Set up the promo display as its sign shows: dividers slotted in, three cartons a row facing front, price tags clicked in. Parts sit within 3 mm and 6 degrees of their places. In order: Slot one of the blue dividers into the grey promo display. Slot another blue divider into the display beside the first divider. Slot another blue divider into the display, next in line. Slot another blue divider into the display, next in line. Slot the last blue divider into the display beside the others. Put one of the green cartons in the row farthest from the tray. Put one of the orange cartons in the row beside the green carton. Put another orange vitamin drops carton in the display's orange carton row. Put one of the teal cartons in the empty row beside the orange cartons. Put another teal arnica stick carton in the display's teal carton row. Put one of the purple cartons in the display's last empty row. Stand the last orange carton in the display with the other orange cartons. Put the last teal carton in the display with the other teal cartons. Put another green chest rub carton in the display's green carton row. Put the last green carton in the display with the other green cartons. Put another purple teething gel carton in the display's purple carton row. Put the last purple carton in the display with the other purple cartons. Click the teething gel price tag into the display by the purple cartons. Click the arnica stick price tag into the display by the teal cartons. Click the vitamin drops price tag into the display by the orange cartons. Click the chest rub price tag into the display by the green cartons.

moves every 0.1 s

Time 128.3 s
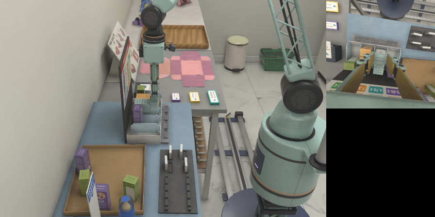C535 R491685542501600500500500400044e569514527

R500521500
R501516500
R500512500
R500508500
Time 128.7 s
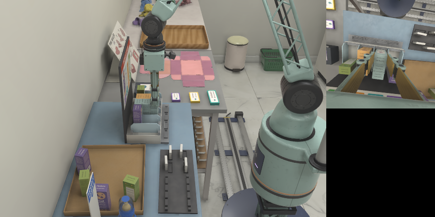C535 R491692542500600500500500400044e564517528

R501506500
R501504500
hold
hold
R500501500500500500507
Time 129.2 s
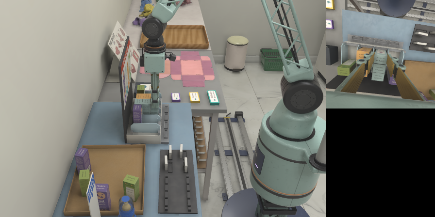C535 R491694542500600500500500400044e563517528

hold
hold
hold
hold
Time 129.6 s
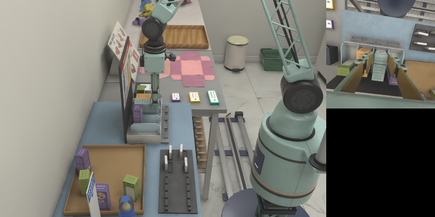C535 R491694542500600500500500400051e563517528

hold
R500496500
R500487500
R500477498500501500500
R499470493500503500500
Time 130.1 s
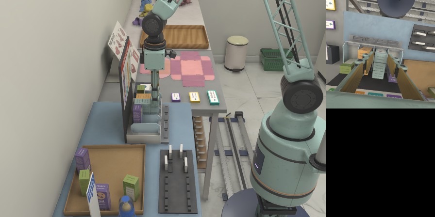C535 R491689542500600500500500400051e567515527

R496469484500508500500
R493477465500518500500
R490489449500527499500
R489499441499530499500
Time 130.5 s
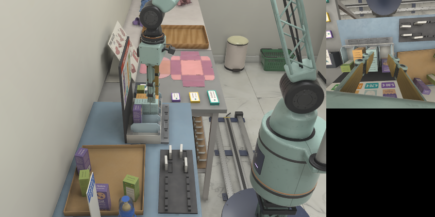C535 R489679529500600501476501403051e573512520

R488505440499531500500
R489508440498531500500
R489510440498530500500
R489509441498530501500
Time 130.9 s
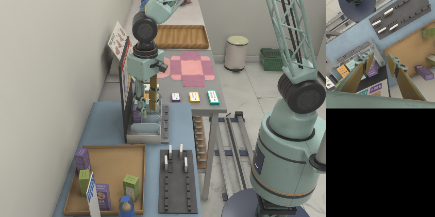C535 R484682504501600502436502423051e568514509

R489509440497531501500
R489510441497531501500
R489510441497530501500
R489509439498530501500
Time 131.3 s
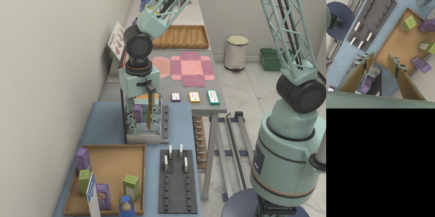C535 R480685479500600502409501459051e562518497

R488510439498531501500
R488510438497532501500
R489510441497530501500
R490511445497528501500
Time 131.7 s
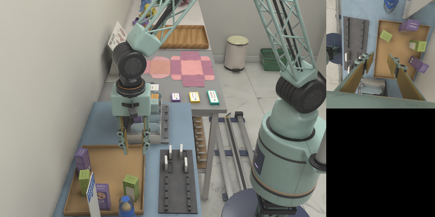C535 R476689454500600502400500503051e556524484

R491512454497524501500
R494512464498519501500
R496512476498512501500
R498511487498506500500
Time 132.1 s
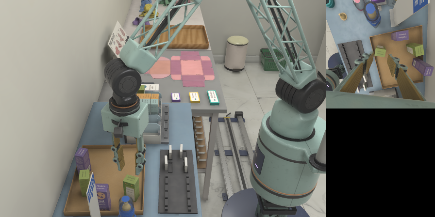C535 R473694438500600502405499531051e551529474

R499507496
R499503499
hold
hold
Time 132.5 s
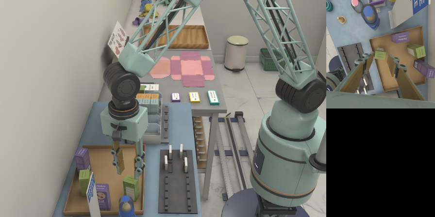C535 R473696437500600501406500533051e550530474

R501508500
R501515499
R500521499
R500521499
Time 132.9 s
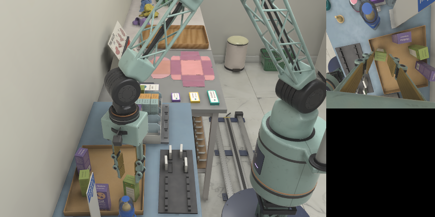C535 R473701437500600500406500533051e547532472

R500517500
R500512500499501501490
R501506500
R500502500500500500500
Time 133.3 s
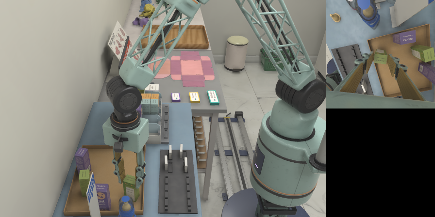C535 R473707437500600500406500534048e544534471

hold
R500498500
R500490500
R500480500
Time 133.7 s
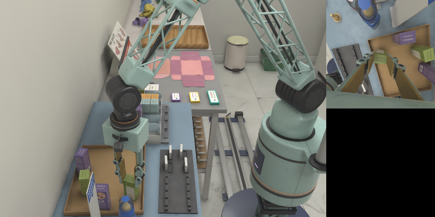C535 R473705437500600500406500533044e545534472

R501467502500499500500
R502459507500497500500
R507457522500491500500
R512463538500485500500
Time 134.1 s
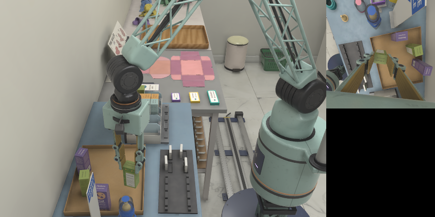C535 R474690441499600500404499527044e555526478

R516470551500480499500
R518475558501477499500
R518481561502475499500
R518483563502475499500
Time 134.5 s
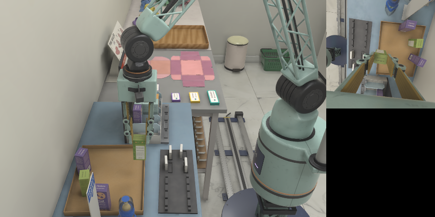C535 R481678464498600498400498495044e567516493

R514486563503475499500
R512486564503475498500
R510487565503475498500
R507488566503474499500
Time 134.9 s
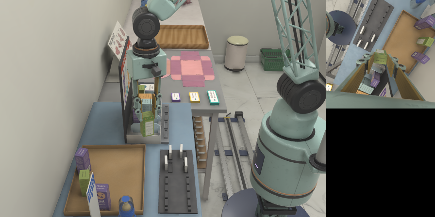C535 R486672491499600497409498459044e576511506

R505490566503474500500
R503491566503475500500
R501491566503475499500
R498492567504474499500
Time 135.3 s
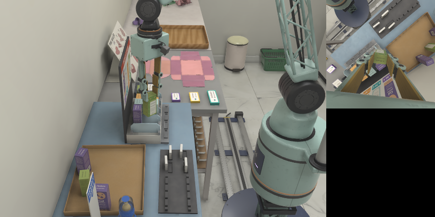C535 R487668518499600497430497428044e580509517

R496493567504474500500
R496493567503474500500
R497493567503475500500
R496495567503475500500
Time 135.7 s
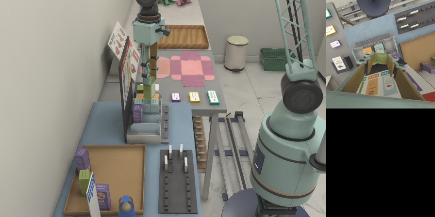C535 R485664546500600497462497407044e579510527

R497497563503476500500
R496501557503478500500
R497506547503482500500
R498510535503487500500
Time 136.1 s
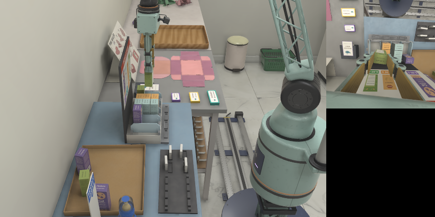C535 R484664570500600497493497400044e575513537

R498512521503493500500
R499512509503497500500
R500508502
hold
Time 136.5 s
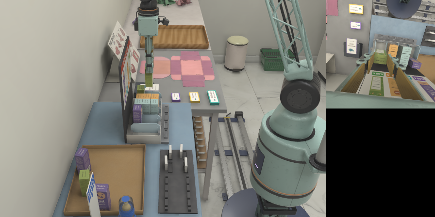C535 R483669575500600500500500400044e572515539

R499500500
hold
hold
hold
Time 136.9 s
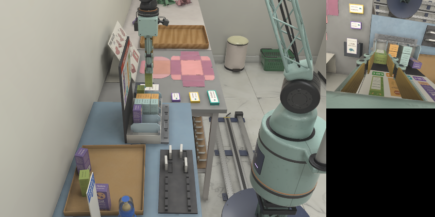C535 R483669575500600500500500400044e572515539

R500513500
R499527500
R498538501
R499538500
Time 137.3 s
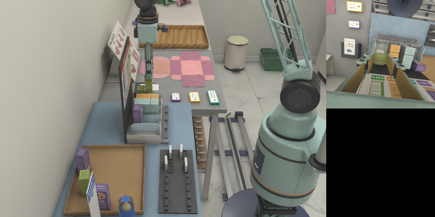C535 R483678575501600500500500400044e566518542

R498534500
R498530500
R499524500
R498520500
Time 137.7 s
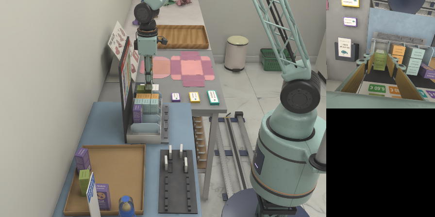C535 R482691575500600500500500400044e558522545

R499513499
R499509500
R501503500
hold
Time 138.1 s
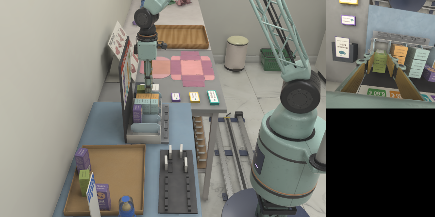C535 R482696575500600500500500400044e556524546

hold
hold
R499500500500500500510
R500500500500500500507
hold
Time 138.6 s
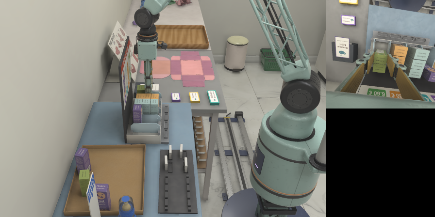C535 R482696575500600500500500400051e556524546

R500500500
R499499500
R500491500
R500480499
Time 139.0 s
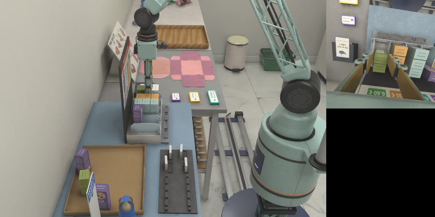C535 R482694575500600500500500400051e557523545

R501470494
R500468485
R500473466500499500500
R499482448500498500500
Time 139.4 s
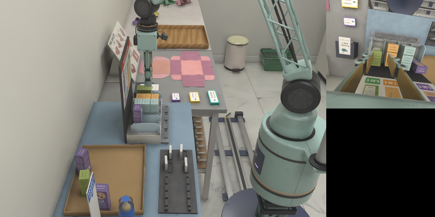C535 R482682568499600500501500400051e565518539

R499492436499498499500
R500498433499498499500
R500502433
R500503432498498500500
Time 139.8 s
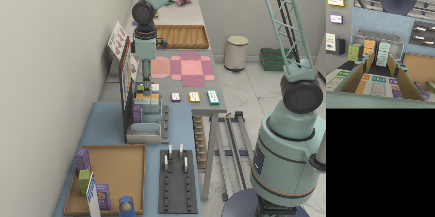C535 R482680541500600502503502400051e568515525

R499505432
R499505432497498499500
R496505433497498500500
R492506433497498500500
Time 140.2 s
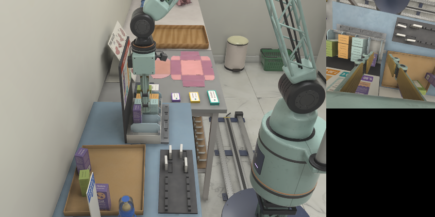C535 R482681513500600503506503400051e567515513

R487506434497498500500
R481508436497498500500
R475508438497497500500
R470508440
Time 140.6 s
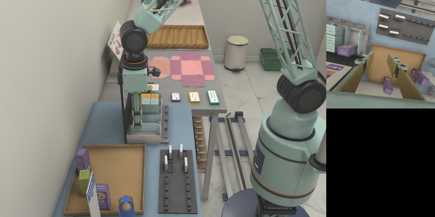C535 R475684486500600502509502400051e560519500

R463509443497498500500
R458509447497498500500
R453511452497498501500
R450511456498498501500
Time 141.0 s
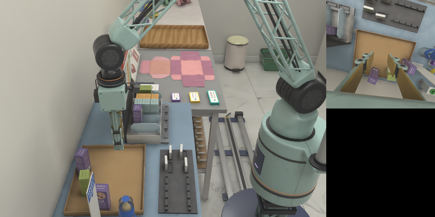C535 R459687463501600502512502401051e546529488

R448512460498498501500
R449513463498498502500
R457513469
R466513475
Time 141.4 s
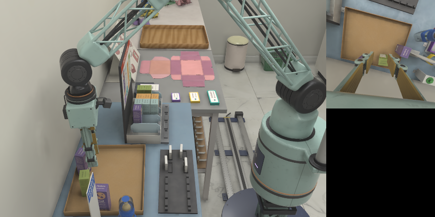C535 R439692447502600502514501401051e531542478

R478512486498499502500
R489511494
R496507498
R499504500499500502500
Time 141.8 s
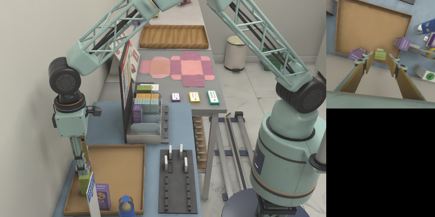C535 R433696443501600501515500401051e526548476

hold
hold
R499507500
R500515500
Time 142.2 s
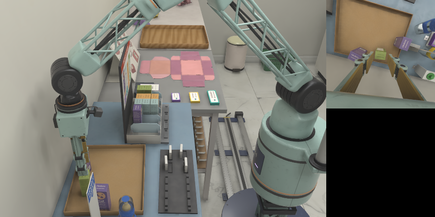C535 R433697443500600500515500401051e526547476

R500521501
R500521501
R500517500
R500513500500500500490
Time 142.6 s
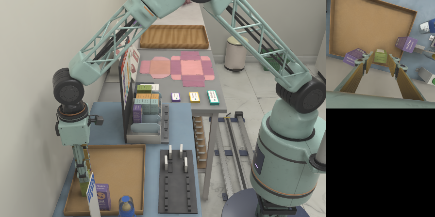C535 R433705443500600500515500401051e523551475

R500506500
hold
hold
R500498500
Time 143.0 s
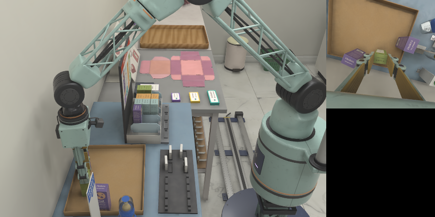C535 R433707443500600500515500401044e522552475

R500490500
R501479501
R507466505
R516460512500501500500
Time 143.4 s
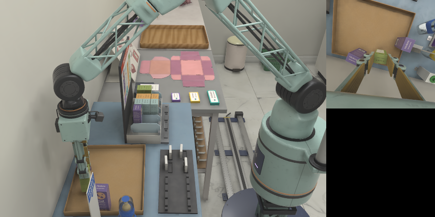C535 R434699444500600500515500401044e526547476

R531460523
R543466532500502499500
R550473537
R551478539501502498500
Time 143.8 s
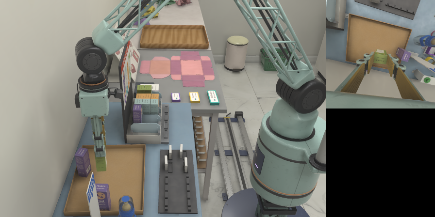C535 R450684456498600499513499401044e543531486

R550482542
R548483545501502497500
R544484550501502497500
R540485554501502497500
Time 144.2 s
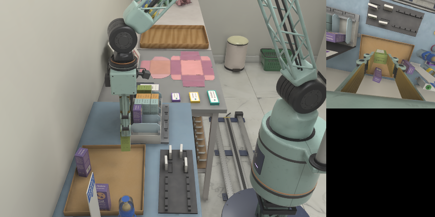C535 R470676475497600498510499401044e562518498

R535486557502502497500
R530486560502502498500
R524488563502502498500
R521489565502502498500
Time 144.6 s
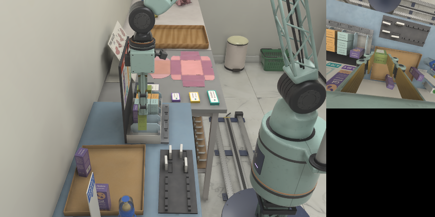C535 R482671500498600498508498400044e575511510

R516491566503502498500
R512492567503502498500
R509492568503502498500
R508492568503502499500
